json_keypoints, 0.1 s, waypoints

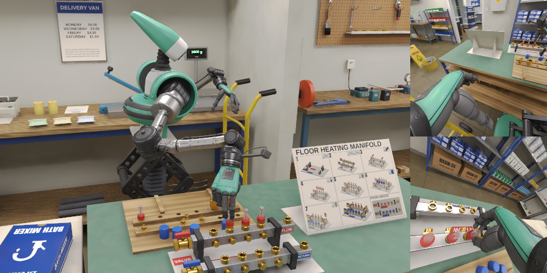R 70 -767 149, -1 1 -100, -55 -84 0, 16, tips 13 31 124, 25 63 126, 6 62 125, -9 42 57, -22 41 52. L 336 22 263, -39 -38 -84, -66 75 -3, 96, tips 15 12 123, 21 -106 124, 4 -106 125, -13 -107 122, -28 -104 102. Base. Camera -312 -1709 724, 29 90 -31, 95 -30 1
{"right": {"points": [70.8, -767.7, 269.5, 80.2, -751.7, 149.5, 60.2, -782.3, 149.5], "thumb": [13.3, 30.6, 124.3], "index": [24.6, 62.7, 125.7], "middle": [5.7, 61.6, 124.9], "ring": [-9.3, 41.7, 56.9], "little": [-22.0, 40.8, 51.7]}, "left": {"points": [382.4, 66.7, 364.6, 297.7, 65.1, 261.6, 374.3, -21.9, 265.3], "thumb": [15.1, 12.0, 123.1], "index": [21.1, -105.7, 124.2], "middle": [4.0, -106.2, 125.3], "ring": [-12.5, -106.9, 121.5], "little": [-28.1, -104.4, 102.2]}, "base": [0.0, 0.0, 0.000]}

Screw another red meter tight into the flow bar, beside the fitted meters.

{"right": {"points": [71.0, -767.6, 269.1, 71.6, -746.4, 149.2, 68.9, -788.2, 149.1], "thumb": [14.1, 28.1, 123.8], "index": [23.6, 65.2, 125.7], "middle": [5.7, 64.6, 125.0], "ring": [-9.8, 41.6, 62.5], "little": [-21.0, 39.4, 56.2]}, "left": {"points": [382.8, 67.0, 365.0, 298.2, 65.4, 262.0, 374.9, -21.6, 265.7]}, "base": [0.1, -0.1, 0.000]}
